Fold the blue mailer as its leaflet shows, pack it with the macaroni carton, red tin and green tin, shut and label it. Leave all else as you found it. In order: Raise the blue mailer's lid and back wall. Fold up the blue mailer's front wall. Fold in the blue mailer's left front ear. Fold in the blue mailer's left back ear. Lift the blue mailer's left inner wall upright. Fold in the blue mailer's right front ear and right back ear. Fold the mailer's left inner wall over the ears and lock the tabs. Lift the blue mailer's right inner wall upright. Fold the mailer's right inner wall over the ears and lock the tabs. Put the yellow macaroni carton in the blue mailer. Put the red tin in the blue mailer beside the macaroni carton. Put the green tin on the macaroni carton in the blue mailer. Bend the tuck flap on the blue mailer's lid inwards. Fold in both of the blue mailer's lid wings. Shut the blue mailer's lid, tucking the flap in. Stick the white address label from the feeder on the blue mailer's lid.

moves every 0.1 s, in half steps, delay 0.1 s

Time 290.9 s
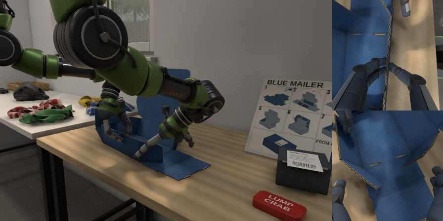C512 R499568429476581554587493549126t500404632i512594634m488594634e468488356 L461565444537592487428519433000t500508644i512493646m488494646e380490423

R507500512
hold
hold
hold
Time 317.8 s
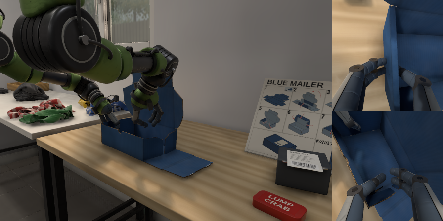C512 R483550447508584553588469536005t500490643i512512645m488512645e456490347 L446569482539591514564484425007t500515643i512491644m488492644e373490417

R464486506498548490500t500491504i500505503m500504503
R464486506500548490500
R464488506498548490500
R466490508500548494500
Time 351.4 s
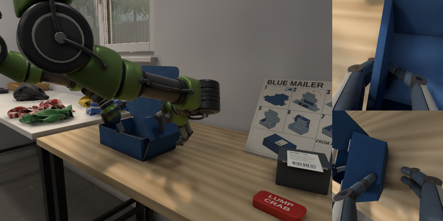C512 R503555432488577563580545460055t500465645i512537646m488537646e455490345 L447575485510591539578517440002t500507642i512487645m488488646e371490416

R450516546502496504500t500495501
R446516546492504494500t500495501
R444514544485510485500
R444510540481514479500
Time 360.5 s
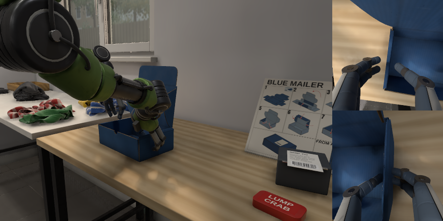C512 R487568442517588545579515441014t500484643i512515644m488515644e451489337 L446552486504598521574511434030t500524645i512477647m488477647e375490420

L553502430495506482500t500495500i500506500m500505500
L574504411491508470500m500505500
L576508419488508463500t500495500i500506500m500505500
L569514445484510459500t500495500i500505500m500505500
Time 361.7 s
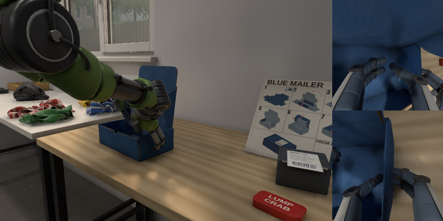C512 R487568442517588545579515441014t500484643i512515644m488514644e451489337 L476559468560580492553454429008t500513645i512487646m488487646e379490425

L558542461489504477500i500499500
L558548451
L554550446
L546544452
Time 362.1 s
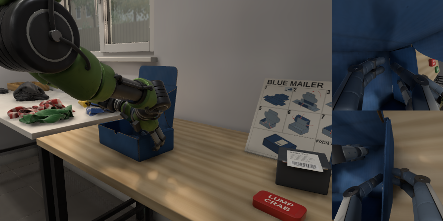C512 R487568442517588545579515441014t500484643i512515644m488514644e451489337 L486566461569571486544443431011t500515646i512486647m488486646e387488432

L536538462
L521532475
L511530486
L504524492t500504501
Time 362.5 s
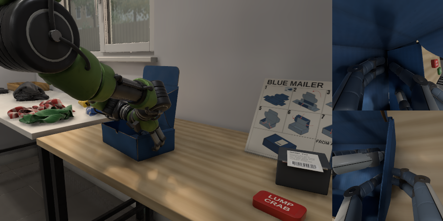C512 R487568441518588545579515440010t500486642i512515644m488512643e451489337 L492572456569571486544443431008t500511644i512486647m488487646e393487435

R496502500500500502500 L500516494t500506502
Lm500494502
Lt500507502m500492503
Lt500507503m500490504
Lt500507503m500489504
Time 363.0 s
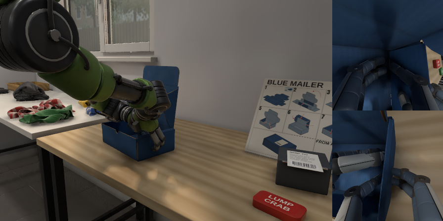C512 R487568441518588544579514440010t500486642i512515644m488512643e451489337 L492574456569571486544443431006t500512644i512486647m488492644e395486437

Lt500512503i500497500m500484504
L500512492t500513503m500482505
L500512490t500514503i500497500m500480505
Lt500515503m500477505
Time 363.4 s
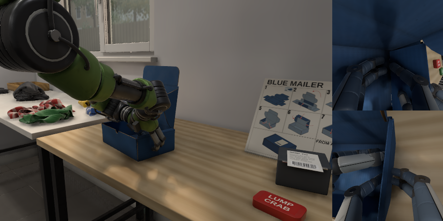C512 R487568441518588544579514440010t500487642i512514644m488512643e451489337 L492574456569571486545444430007t500513644i512484647m488493644e395486437

L503510488t500516503m500475505
L503508486t500517503m500473506
L503508486t500518503m500471506
Lt500519504m500469506
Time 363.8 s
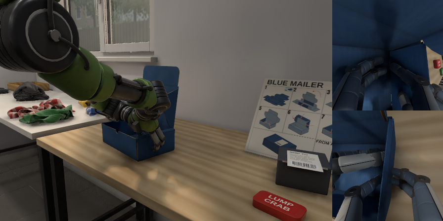C512 R487568441518588544579514440009t500487642i512514644m488512643e451489337 L492574456568572487545444431009t500513643i512483647m488492644e395486436

Lt500520505m500468506
Lt500521505m500467506
Lt500522505m500465506
Lt500523505m500463506
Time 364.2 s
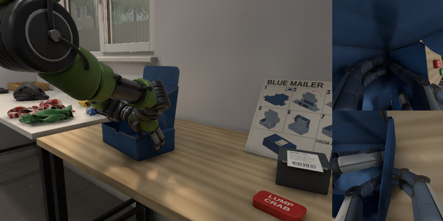C512 R487568441518588544579514440009t500487642i512514644m488512643e451489337 L492573456569571486545444431010t500514643i512483647m488491644e395486436

R500500498500500500500 Lt500524505m500462506
Lt500525505m500460506
Lt500526505m500458506
Lt500524504m500458505
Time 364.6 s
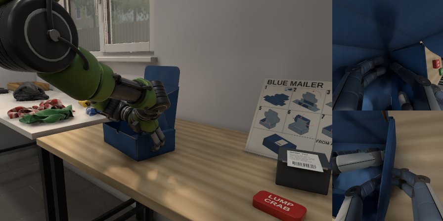C512 R487569441519588544579514440008t500488642i512514644m488511643e451489337 L492573456569571486545443431014t500518645i512483647m488489644e395486436

Lt500522504m500457505
Ri500486496m500490496 Lm500456505
Lt500518503m500456504
Rt500515492i500488497m500491497 Lm500455504
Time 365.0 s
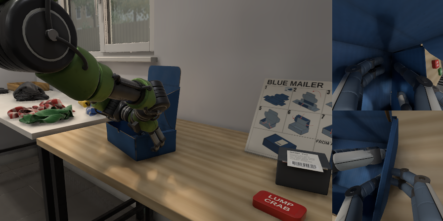C512 R487569440519588544578514439007t500488642i512514643m488510643e450489336 L493573456569571486544443431021t500523647i512483647m488487645e395486436

Rt500509495i500492499m500496499 Lt500515502
Rt500504498i500496501m500500501 Lt500513502
Rt500500499i500499501m500503501 Lt500512502m500456504
R502498506t500498500i500501501m500504501 Lt500508501m500465505
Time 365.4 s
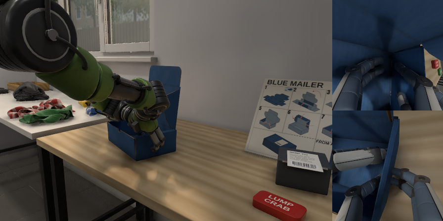C512 R487568441519588544578514439008t500488642i512516645m488511644e450489337 L493572456569571486544443431023t500524647i512483647m488485645e395486436

R496478500502498502500t500496501i500501501m500504501 Lt500495498i500503499m500491503
R490450492t500497501i500497500m500502501 Lt500489496i500506498m500500501
R485424485t500502500i500493498m500496499 Lt500485495i500508498m500504500
R483412479500500504500t500507498i500489496m500493498 Lt500488496i500507498m500502500
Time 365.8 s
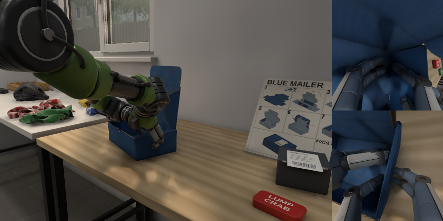C512 R487566440518588545579515440015t500485642i512519647m488515645e450489335 L493573456569571486544443431015t500519645i512485646m488489644e395486436

R487426481502502510500t500506498m500494498 Lt500496499i500502499m500496501
Rt500505499i500490497m500494499 Lt500502501i500498500m500493502
Rt500490505i500506503m500508503 Lt500505502i500496501m500491503
R498496498 Lt500506502i500496501m500490504
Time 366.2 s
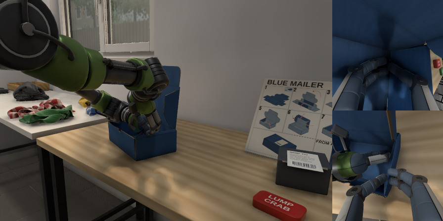C512 R484553438514588545577518439000t500491641i512509643m488508643e446488330 L493574455569571486544444430000t500509642i512489644m488496642e396486436

Lt500506502i500496501m500489504
Rt500497501m500503501 Lt500505502i500497501
L500498498500500500500
Ri500501500
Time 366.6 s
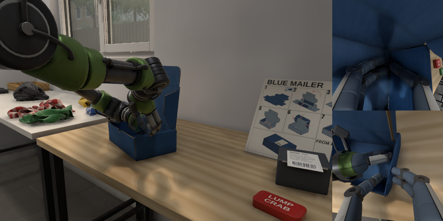C512 R484553437514588545577519439019t500481646i512517647m488518647e446488330 L493574455569571486545444431006t500513644i512485646m488495642e396486436

Lm500489504
L498502500
hold
R498498498500500502500 Lt500503501
R498492498504502510500 L494506498
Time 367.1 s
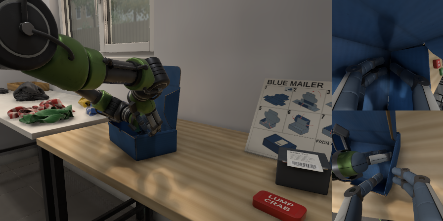C512 R484553437514588545577519439020t500481646i512518647m488518647e446488330 L493574455569571486545444430007t500513644i512485646m488493643e395486436

R498486496505504522500 L492510496498500498500t500504501
R498484494506506534500 Li500499501
R500486494508508540500 L492510496
R500486496508510544500 Lm500489504
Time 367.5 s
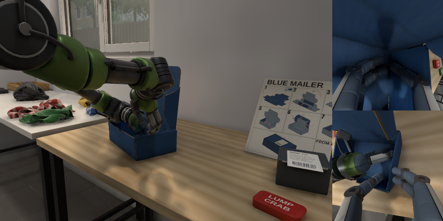C512 R484551437504588547573530438020t500481646i512518647m488518647e446488331 L493574455569571486544443431008t500515644i512484646m488494642e396486437

R500486496510510546500 Lt500503501
R500486496510510548500
R500488496510510548500
R500490496508510546500
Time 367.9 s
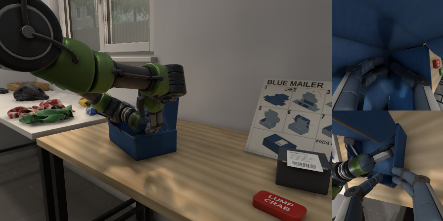C512 R483549436483584552558551437020t500481646i512518647m488518647e446489335 L493574455569571486544443431009t500515644i512484647m488495642e396486437

R498492500510508546500
R485504511518506541500
R475518525524502535500
R475528523521502521500
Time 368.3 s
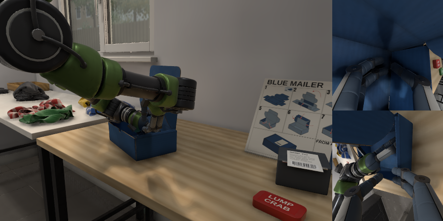C512 R483548437467575557542566438020t500481646i512518647m488518647e448489339 L493574455569571486544443431009t500515644i512484647m488495642e396486437

R483532513
R494534504
R498534500
R498530500500500500500m500503501
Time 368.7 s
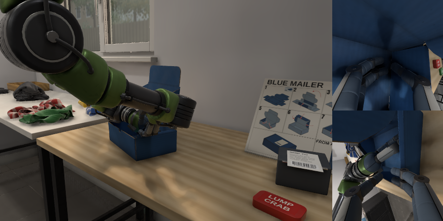C512 R480552440461566564535575444015t500481646i512514645m488513645e452490341 L493574455569571486544443430010t500516644i512484647m488495643e396486437

Ri500507502m500508502
Ri500511504m500512504
Ri500514505m500515505
Ri500516505m500517505
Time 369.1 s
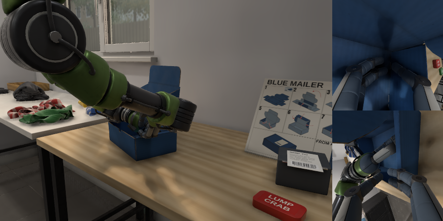C512 R480554440461566564535575444010t500481646i512509643m488508643e453490342 L493574455569571486544443430011t500517645i512484647m488494643e396486437

Ri500518506m500519506
Ri500520506m500521506
Ri500522506m500522506
Ri500523506m500524506
Ri500524505m500525505
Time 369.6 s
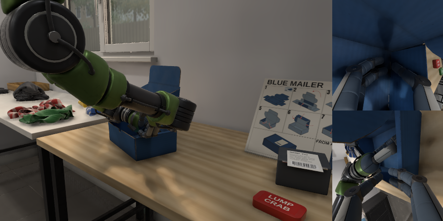C512 R480553440461566564535575444012t500481646i512511645m488510644e452490342 L493574455569571486544443430011t500517645i512484647m488494643e396486437

Ri500525505m500526505
R498524500i500526505m500527505
R498528500i500526505m500527505
R498532502i500526505m500528505
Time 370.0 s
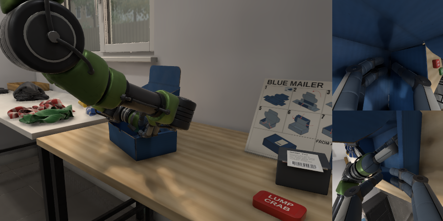C512 R480553440461566564535575444014t500481646i512513645m488512645e452490342 L493574455569571486544443430012t500517645i512484647m488494643e396486437

Ri500528505m500529505
R498532502i500529505m500530505
Ri500530505m500532505
Ri500531505m500533505
Ri500533505m500534505
Ri500534505m500535505
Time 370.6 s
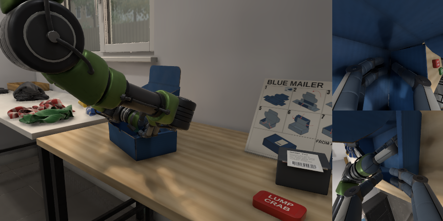C512 R480553440461566564535575444014t500481646i512513645m488512645e452490342 L493574455570570486544443430012t500517645i512484647m488493643e396486437

Ri500535504m500537504
Ri500536504m500538504
R496530502i500537504m500539504
R498514500500500502500i500538504m500539504
R498496500500502502500m500540504
R498486500500514502500i500537503m500539503
R498484498500526502500m500535502 Lt500501501i500499500m500488504
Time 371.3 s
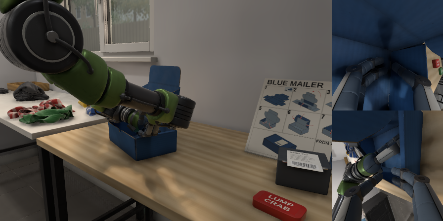C512 R479552440461566564535575444021t500481646i512519647m488519647e452490342 L493574455570571486544443430011t500517645i512484647m488494643e396486437

R498492496500524502500 Lm500484505
Ri500519500m500520500 Lm500481505
R498506492500506500500i500512501m500513500 Lm500479506
R500510492500502500500i500507501m500508500 Lm500477506
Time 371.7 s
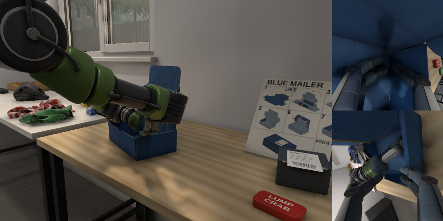C512 R479548441468566569527576441038t500481646i512536649m488537650e447489337 L492574455569571486544443431012t500518646i512483647m488495643e396486437

Ri500503501m500504500 Lm500475506
Ri500500501m500501500 Lt500502500m500474506
Ri500498500m500498500 Lm500472506
Ri500496500m500496500 Lm500470506
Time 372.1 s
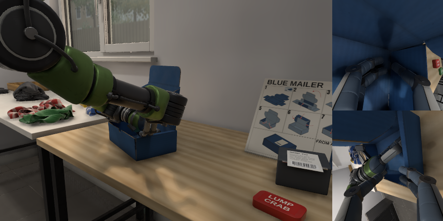C512 R480549441469565569527576441035t500481646i512533650m488533649e447489336 L493574455569571486544443431012t500517645i512483647m488493644e396486436

R498504498i500494499m500494499 Lm500469506
Ri500493499m500493499 L494514498t500506501i500497500m500464505
Ri500492498m500492498 L494516500t500507501m500461505
Ri500492498m500492498 L494518498t500507500i500497500m500459504
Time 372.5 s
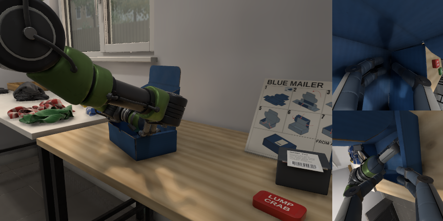C512 R480550440469565569527576440030t500481646i512528649m488528649e447489336 L493573455569571486544443431014t500518645i512483647m488491644e396486436

Rm500494498 L494516498t500505500m500457504
Rm500496499 L496516496m500455504
L496514494m500453504
Lt500503501m500451503
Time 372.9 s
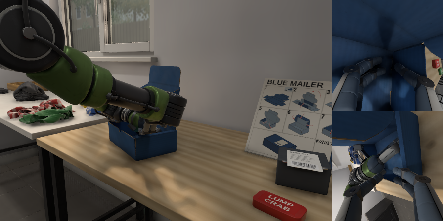C512 R479549440469565569527576440021t500481646i512519647m488519647e447489336 L493573454569571486544443431021t500522645i512479647m488490643e396486436

Lm500450503
Lm500449503
Lm500449503
Lt500505502m500448503
Lt500506502
R500502502
R500510502
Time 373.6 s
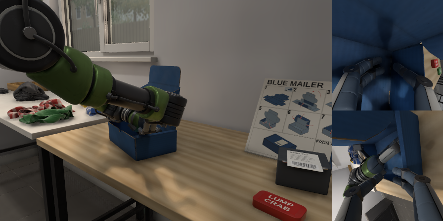C512 R479549440469565569527576440020t500481646i512519647m488518646e447489336 L493573454570570485544442431020t500520645i512479647m488487644e396486436

R498520500500502500500 Lt500507502
R498526500
R498528500 Lt500508502
R500528500
